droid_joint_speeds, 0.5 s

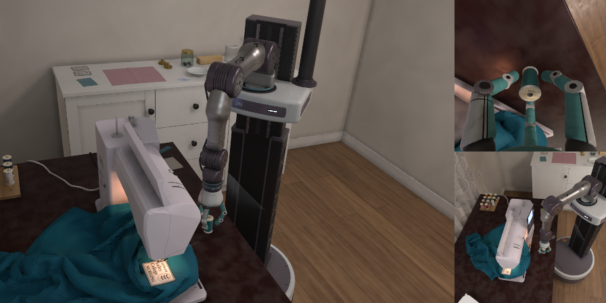R joints 2 83 96 -1 -65, 404 -11 35, 4 0 -100, 45 89 2, 38, tips 0 -26 123, 22 13 123, -22 13 123. Torso joints 779. Camera 1460 361 898, -84 -26 -48, -34 94 8

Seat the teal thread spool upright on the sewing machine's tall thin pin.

[0.00, 0.00, 0.00, -0.01, 0.00, 0.80, 0.000, 0.018, 0.000, -0.012, -0.008, 0.000, 0.014, -0.007, 0.000, 0.000]
